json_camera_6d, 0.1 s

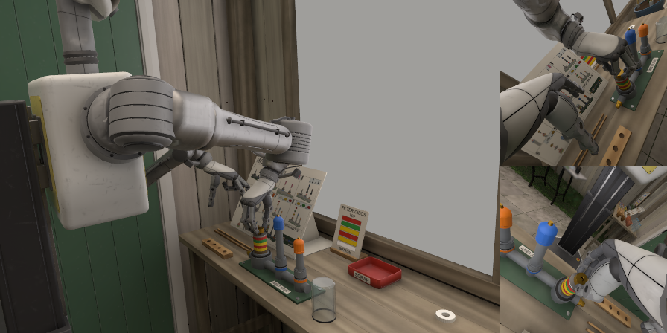R 28 186 1264, 7 98 21, -80 18 -57, 22, tips 15 31 134, 26 68 135, 7 69 135, -11 47 60. L -71 118 1375, 12 97 21, -99 12 -1, 104, tips 9 10 133, 26 -112 135, 6 -113 135, -11 -43 71. Base. Camera 585, -7 -97 -21
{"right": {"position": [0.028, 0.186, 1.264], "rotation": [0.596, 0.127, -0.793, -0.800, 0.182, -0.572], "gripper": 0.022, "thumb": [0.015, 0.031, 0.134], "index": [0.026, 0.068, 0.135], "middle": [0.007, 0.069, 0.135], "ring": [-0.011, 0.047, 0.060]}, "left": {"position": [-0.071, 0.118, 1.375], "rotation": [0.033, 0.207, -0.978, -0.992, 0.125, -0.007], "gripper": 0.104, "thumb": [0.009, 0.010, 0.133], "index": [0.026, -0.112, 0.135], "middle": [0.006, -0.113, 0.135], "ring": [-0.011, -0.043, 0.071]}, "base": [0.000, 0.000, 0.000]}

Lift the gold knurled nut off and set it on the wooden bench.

{"right": {"position": [0.027, 0.184, 1.264], "rotation": [0.596, 0.127, -0.793, -0.800, 0.181, -0.573], "gripper": 0.006, "thumb": [0.014, 0.047, 0.129], "index": [0.025, 0.060, 0.133], "middle": [0.006, 0.062, 0.132], "ring": [-0.011, 0.047, 0.060]}, "left": {"position": [-0.071, 0.118, 1.375], "rotation": [0.032, 0.207, -0.978, -0.992, 0.124, -0.007], "gripper": 0.104, "thumb": [0.009, 0.010, 0.133], "index": [0.026, -0.112, 0.135], "middle": [0.006, -0.113, 0.135], "ring": [-0.010, -0.043, 0.071]}, "base": [0.000, 0.000, 0.000]}
